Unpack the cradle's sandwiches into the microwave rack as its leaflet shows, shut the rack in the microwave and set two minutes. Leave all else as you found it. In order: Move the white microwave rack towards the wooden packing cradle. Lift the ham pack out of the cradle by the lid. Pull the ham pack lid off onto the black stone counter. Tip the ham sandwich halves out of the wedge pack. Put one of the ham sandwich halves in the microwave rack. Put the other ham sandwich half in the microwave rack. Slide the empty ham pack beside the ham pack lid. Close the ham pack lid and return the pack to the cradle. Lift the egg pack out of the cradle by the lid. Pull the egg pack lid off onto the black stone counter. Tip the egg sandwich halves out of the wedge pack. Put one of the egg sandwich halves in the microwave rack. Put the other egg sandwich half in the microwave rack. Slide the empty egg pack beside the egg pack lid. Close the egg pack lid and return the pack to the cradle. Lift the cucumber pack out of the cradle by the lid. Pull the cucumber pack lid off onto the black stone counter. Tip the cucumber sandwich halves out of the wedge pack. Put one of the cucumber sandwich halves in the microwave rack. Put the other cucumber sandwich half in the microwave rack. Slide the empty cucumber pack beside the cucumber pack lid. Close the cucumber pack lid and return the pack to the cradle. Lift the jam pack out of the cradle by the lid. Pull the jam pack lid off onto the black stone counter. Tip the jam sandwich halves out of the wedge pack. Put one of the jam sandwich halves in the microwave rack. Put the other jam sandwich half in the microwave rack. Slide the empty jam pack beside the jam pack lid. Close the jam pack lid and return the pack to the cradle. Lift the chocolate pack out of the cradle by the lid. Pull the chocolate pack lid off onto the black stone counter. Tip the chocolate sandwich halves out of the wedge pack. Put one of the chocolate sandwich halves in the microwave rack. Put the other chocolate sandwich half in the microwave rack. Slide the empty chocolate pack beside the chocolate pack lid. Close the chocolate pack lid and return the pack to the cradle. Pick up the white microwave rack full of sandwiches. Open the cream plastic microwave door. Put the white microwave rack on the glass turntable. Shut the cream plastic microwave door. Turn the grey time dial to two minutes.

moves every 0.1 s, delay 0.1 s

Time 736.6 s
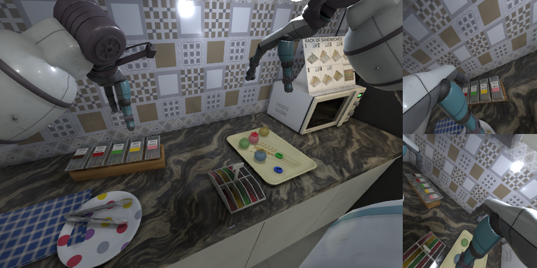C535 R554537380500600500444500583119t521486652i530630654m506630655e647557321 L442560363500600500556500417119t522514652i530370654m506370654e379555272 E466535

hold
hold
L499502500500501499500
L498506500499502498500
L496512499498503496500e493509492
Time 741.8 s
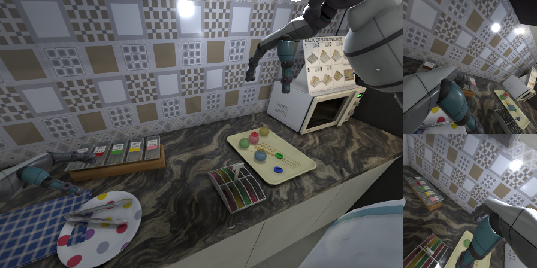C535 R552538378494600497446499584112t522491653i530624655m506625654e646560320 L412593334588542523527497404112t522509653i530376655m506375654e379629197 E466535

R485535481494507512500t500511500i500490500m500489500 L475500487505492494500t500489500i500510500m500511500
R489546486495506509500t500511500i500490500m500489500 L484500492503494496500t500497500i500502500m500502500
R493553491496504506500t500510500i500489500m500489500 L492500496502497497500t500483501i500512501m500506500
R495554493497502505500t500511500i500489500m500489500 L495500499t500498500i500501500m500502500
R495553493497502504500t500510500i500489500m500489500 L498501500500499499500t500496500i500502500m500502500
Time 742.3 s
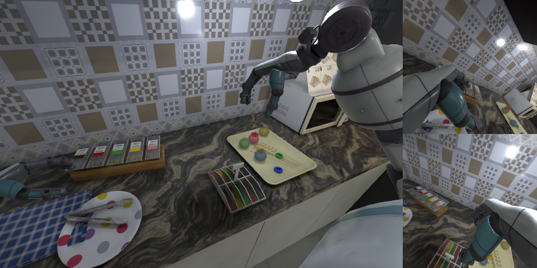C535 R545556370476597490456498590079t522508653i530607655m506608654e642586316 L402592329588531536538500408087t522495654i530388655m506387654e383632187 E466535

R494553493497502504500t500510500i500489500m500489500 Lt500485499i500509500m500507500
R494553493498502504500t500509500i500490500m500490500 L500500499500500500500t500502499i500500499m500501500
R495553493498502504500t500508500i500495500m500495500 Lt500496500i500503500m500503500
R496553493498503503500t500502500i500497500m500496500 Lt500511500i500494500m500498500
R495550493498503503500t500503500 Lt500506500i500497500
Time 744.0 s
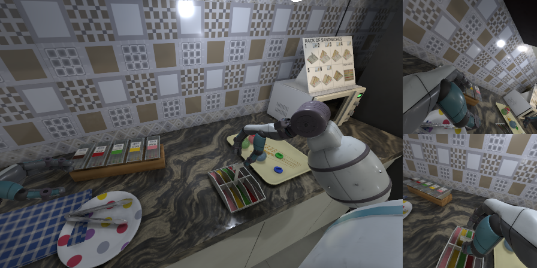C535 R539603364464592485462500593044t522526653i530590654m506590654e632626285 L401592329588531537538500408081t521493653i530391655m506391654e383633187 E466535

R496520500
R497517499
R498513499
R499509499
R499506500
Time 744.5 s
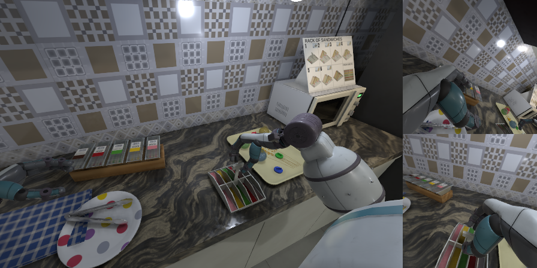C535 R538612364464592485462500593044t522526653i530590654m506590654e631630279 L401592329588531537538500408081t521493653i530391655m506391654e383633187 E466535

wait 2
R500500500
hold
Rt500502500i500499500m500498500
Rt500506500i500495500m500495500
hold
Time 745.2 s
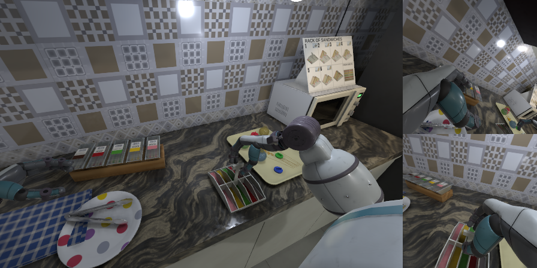C535 R537614364464592485462500593043t522527653i530590654m506590654e630630278 L401592329588531537538500408081t521493653i530391655m506391654e383633187 E466535

Rt500505500i500495500m500495500
Rt500504500i500495500m500495500
Rt500504500i500495500m500495500
Rt500504500i500495500m500495500
Rt500504500i500495500m500495500
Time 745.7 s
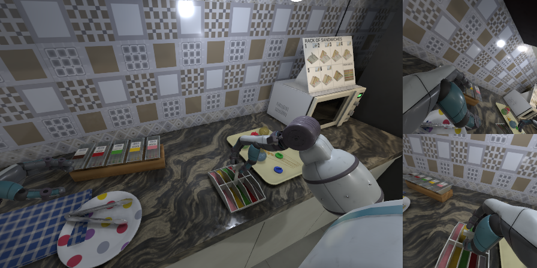C535 R537614364464592485462500593027t522534653i530581655m506581654e630630278 L401592329588531537538500408081t521493653i530391655m506391654e383633187 E466535

Rt500504500i500495500m500495500
Rt499505500i500495500m500495500
Rt499505500i500495500m500495500
Rt500505500i500495500m500495500
Rt500505500i500495500m500498500
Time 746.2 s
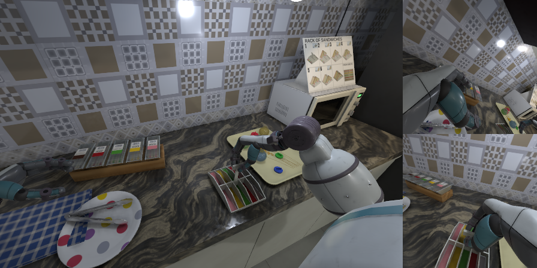C535 R537614364464592485462500593013t521541653i530574655m506574655e630630278 L401592329588531537538500408081t521493653i530391655m506391654e383633187 E466535

Rt500505500i500494500m500501500
Rt500505500i500499500
Rt500503500
Rt501510496i500492497m500495498
Rt502520492i500484494m500491497
Rt503528488i499479491m500489496
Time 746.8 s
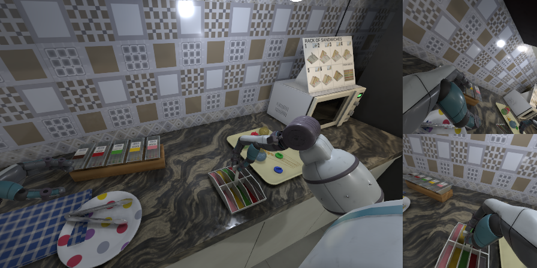C535 R538614364464592485462500593006t522546654i530571655m506573654e630630278 L401592329588531537538500408081t521493653i530391655m506391654e383633187 E466535

Rm500492497
hold
Ri500481492
R500499500
R500492500
R499485501500501501500
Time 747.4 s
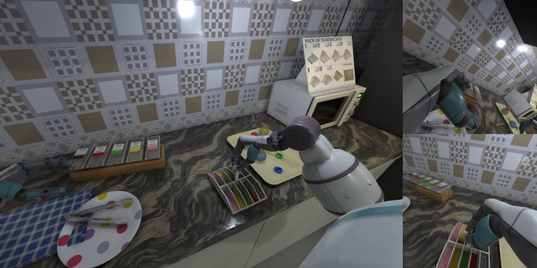C535 R537614364464592485462500593002t521547653i529569654m505571654e630630278 L401592329588531537538500408081t521493653i530391655m506391654e383633187 E466535

R496482508500506501500
R493485515500511500500
R489490521500515499500
R487495525500517500500
R486498527501519500500
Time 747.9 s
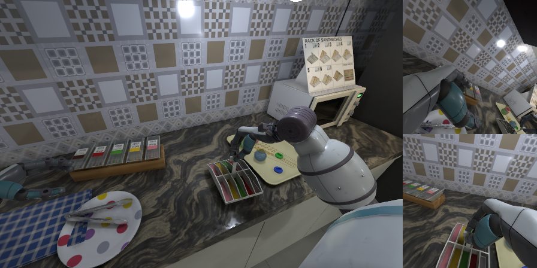C535 R534607371462592491478500598002t521547653i529569654m505571654e630627287 L402592329588531537538500408081t521493653i530391655m506391654e383633187 E466535

R487498526501520500500
R489499522501520500500m501492496
R491499517501519500500
R494499511501519500500
R496499506500520500500
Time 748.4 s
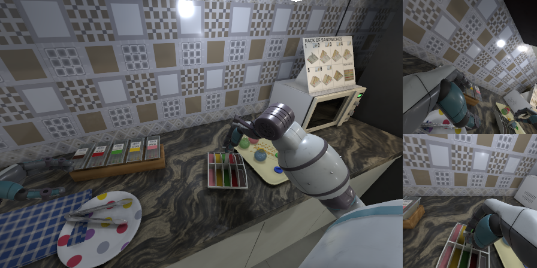C535 R529607383461592505512500599002t521547653i529569654m506571654e623627299 L402592329588531537538500408081t521493653i530391655m506391654e383633186 E466535

R497500503500520499500
R497501502500519499500
R497501502500519499500
R497501502500519499500
R497500503500519499500
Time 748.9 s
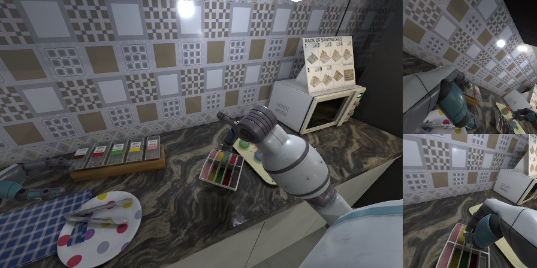C535 R527607385465592518545500589002t521547653i529569654m506571654e615629306 L402592329588531537538500408081t521493653i530391655m506391654e383633187 E466535

R496500503500519500500e485496520
R495499502500515500500e510471528
R497500501500511499500e533444534
R499500502499509499500e538432536
R500500502499509500500e529433533
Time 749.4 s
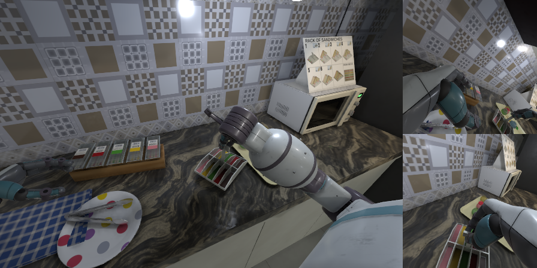C535 R526607387471592528567499574002t521547653i529569654m506571654e616618318 L402592329588531537538500408081t521493653i530391655m506391654e383633186 E466535

R498500501499509500500e519439529
R499500501499509500500e513444525
R498499501499508500500e507448524
R499500502499508500500e504452522
R499500503499508501500e500458519
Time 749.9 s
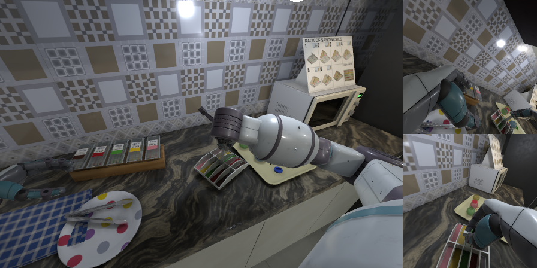C535 R525608388476592532579499562002t521547653i529569654m506571654e625589332 L402592329588531537538500408081t521493653i530391655m506391654e383633187 E466535

R499501503499508501500e497462517
R498503503499507500500e495468515
R498501504499507500500e493472514
R499502504499507500500e494475512
R499507503499506500500e493483510
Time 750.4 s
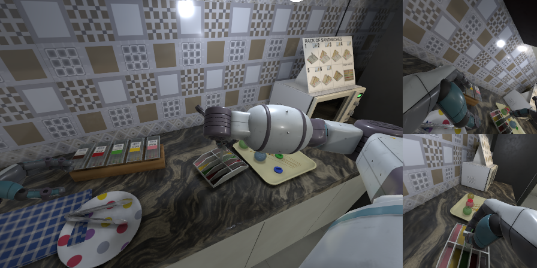C535 R525609390480592534587500550002t521547653i529569654m506571654e623571341 L401592329588531537538500408081t521493653i530391655m506391654e383633187 E466535

R499511502e495493505
R499513501500501500500
R500511500
R501507500
hold
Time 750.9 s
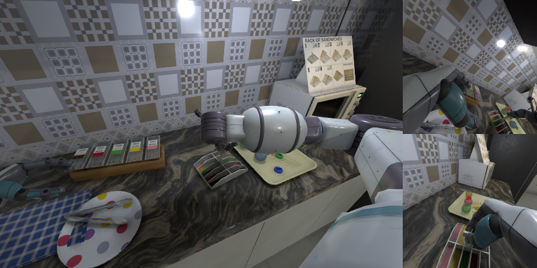C535 R524614391482592535589500546002t521547653i529569654m506571654e621567343 L402592329588531537538500408081t521493653i530391655m506391654e383633187 E466535

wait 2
Rt503520492i500486494m500494497
R500503499t501507498i500495498m500498499
Rt500499500i500501500m500501500
hold
Rt500499500i500501500m500501500
R500502500m500501500
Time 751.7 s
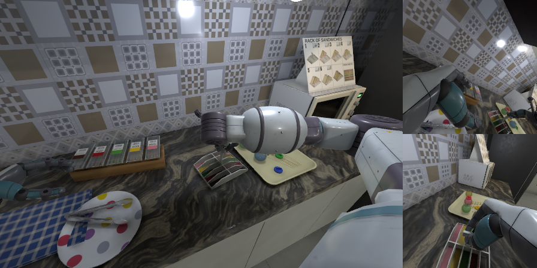C535 R524614391482592535589500546006t521545653i529571655m506572654e621567343 L402592329588531537538500408081t521493653i530391655m506391654e383633187 E466535

Rt500498500i500503500m500503500 L500500500
Rt500492500i500508500m500507500
Rt500487500i500511500m500510501
Rt500487500i500512500m500512501
Rt500488500i501511500m500512500
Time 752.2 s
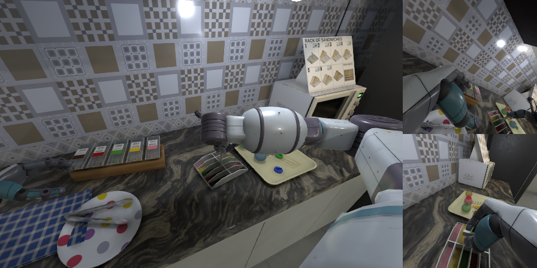C535 R524614391482592535589500546020t521538653i529578654m506579654e621567343 L402592329588531537538500408081t521493653i530391655m506391654e383633187 E466535

Rt500490500i501511500m500511500
Rt500489500i500511500m500511500
Rt500489500i500511500m500511500
Rt500488500i500511500m500511500
hold
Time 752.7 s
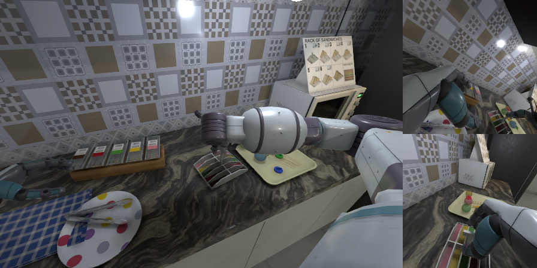C535 R524614391482592535589500546055t521521653i530596655m505597654e621567343 L402592329588531537538500408081t521493653i530391655m506391654e383633187 E466535

Rm500503500
hold
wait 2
R500499500
R500494500
R500487500
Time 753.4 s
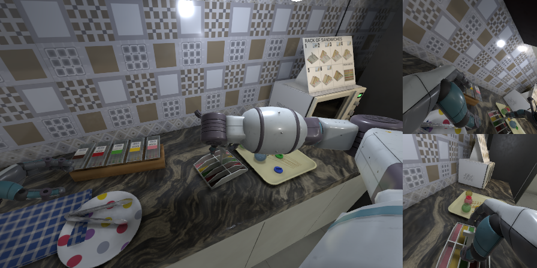C535 R524614391482592535589500546070t521513653i530603655m505604654e621567343 L402592329588531537538500408081t521493653i530391655m506391654e383633186 E466535

R500478500e498484504
R500472500e500474505
R500474501e500476504
R500483500e501483502
R500491500e499490502
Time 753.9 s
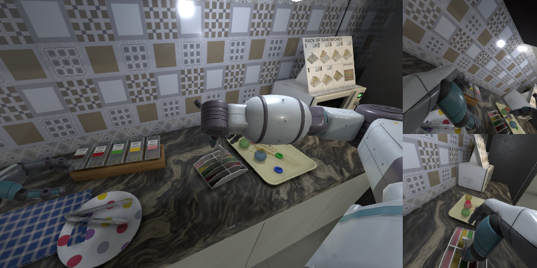C535 R524604391482592536589500546070t521513653i530603655m505604654e622560345 L402592329588531537538500408081t521493653i530391655m506391654e383633187 E466535

R500493500e498491502
Re499496501
R500498501
hold
hold
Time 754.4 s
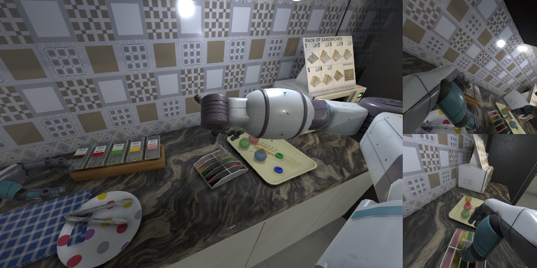C535 R524601391482592535589500546070t521513653i530603655m505604654e622556345 L402592329588531537538500408081t521493653i530391655m506391654e383633187 E466535

hold
Rt500498501i499503501m500496499
Rt500491501i497511501m501477490
Rt500482501i494515501m502458468
Rt501478499i493521498m502458448
Rt501483497i495515497m504475456
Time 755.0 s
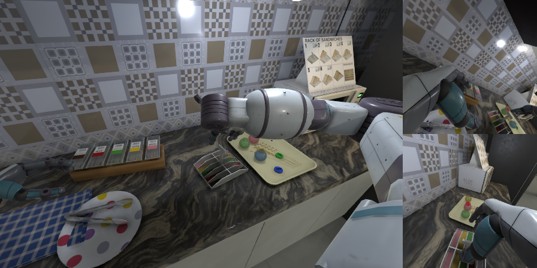C535 R524601391482592535589500546073t521504654i527614656m504579642e622556345 L402592329588531537538500408081t521493653i530391655m506391654e383633186 E466535

Ri497509497m502492476
Rt500496499m500497491
Rm500500493
hold
hold
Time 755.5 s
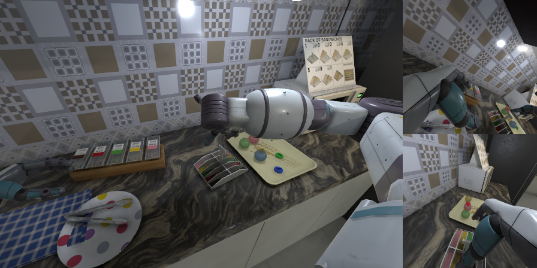C535 R524601391482592535589500546083t521486652i522625654m509554596e621556345 L402592329588531537538500408081t521493653i530391655m506391654e383633186 E466535

R496500500500496499500t500501500i500498500 L500498500
R491500502500491498500t500504501i500495500 L500496500
R486500503501486497500t500507501i500492500
R482500504502483497500t500510501i500493499
R481500504502481497500t500511500
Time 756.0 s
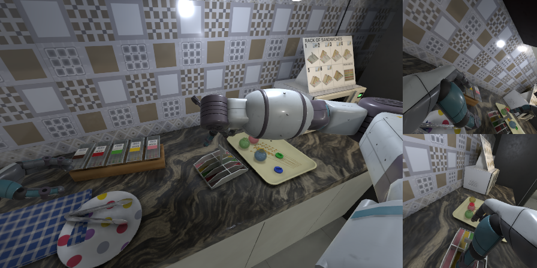C535 R521601391481592533583497556076t522490653i522617656m508555593e621556346 L402591329588531537538500408081t521493653i530391655m506391654e383632187 E466535

R480500505501480497500t500511500i500495499
R481499505501480497500t500511500i500493500
R480499505502480497500t500511500i500490496
R481499505502480497500t500510497i501489490
R480500505502480497500t501510490i502490485e504494498
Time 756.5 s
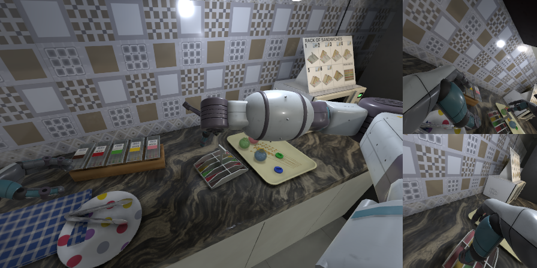C535 R511601394477593528559491580052t522507653i522605654m508555593e621556345 L402591329588531537538500408081t521493653i530391655m506391654e383632187 E466535

R480500505501480498500t502511484i501496491e504495497
R480500505501480498500t502509484i501497492e504497497
R481500505502480497500i501497494
R480499505502480497500t500502495
R480499505502480497500
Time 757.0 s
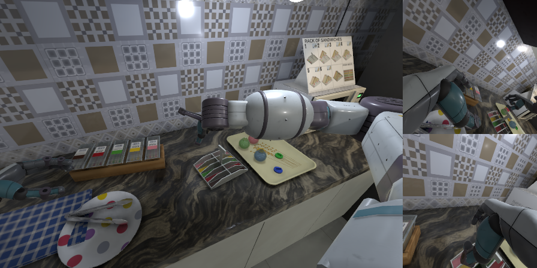C535 R501601396474594521527486595031t524523635i524594638m508555593e622555345 L401592329588531537538500408081t521493653i530391655m506391654e383632187 E466535

R479499505501480498500t501500499
R480499505501480498500
R480499505501480498500t500499500
R480499505502480497500t499500500
R479499505502480497500
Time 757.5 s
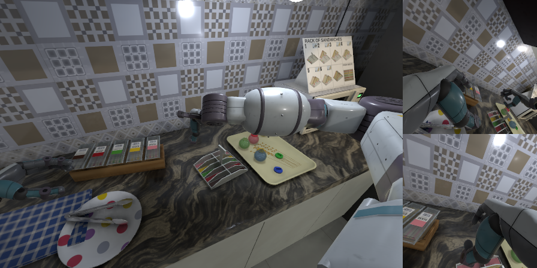C535 R490601398474596514492483598030t525524633i524592635m508555593e621555346 L401591329588531537538500408081t521493653i530391655m506391654e383632187 E466535

R479499505501480498500e495496504
R479499505501480498500
R479499505501480497500
R479500505501480497500
R479502505501480497500
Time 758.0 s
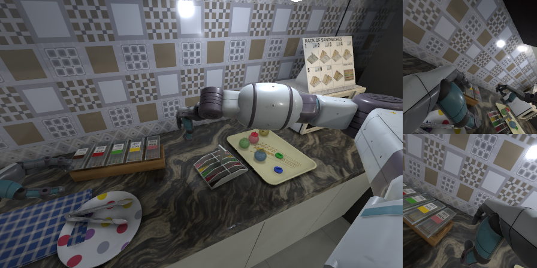C535 R480601400477597508457483589030t524524633i524592635m508555593e617554348 L402591329588531537538500408081t521493653i530391655m506391654e383632187 E466535

R479503505501480498500
R479504505501480498500
R480505505501481497500
R479507505502481497500e480498511
R479508505502480497500
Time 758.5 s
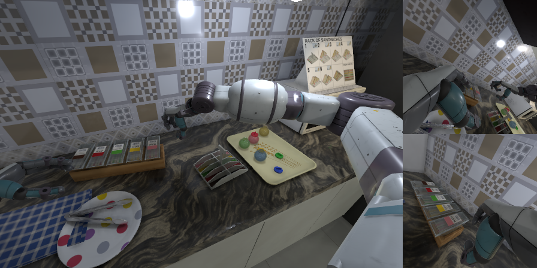C535 R469603403481598502428485568030t524524633i524592635m508555593e610555353 L402591329588531537538500408081t521493653i530391655m506391654e383632187 E466535

R479507505501480497500
R479507505501481497500
R480507505501481497500
R480507504501480496500
R479507504501480496500
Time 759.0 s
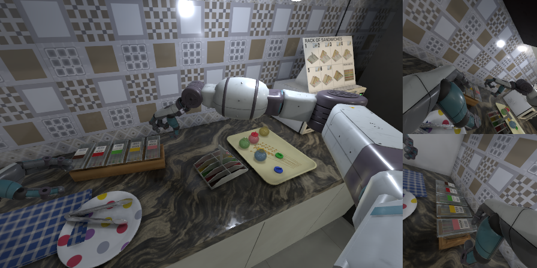C535 R459606405487599500408489539030t524524633i524592635m508555593e598555359 L402591329588531537538500408081t521493653i530391655m506391654e383632187 E466535

R478508505501481497500
R479508505501481497500
R479508504502481496500
R479507504502480496500
R480508504502481496500e461502507
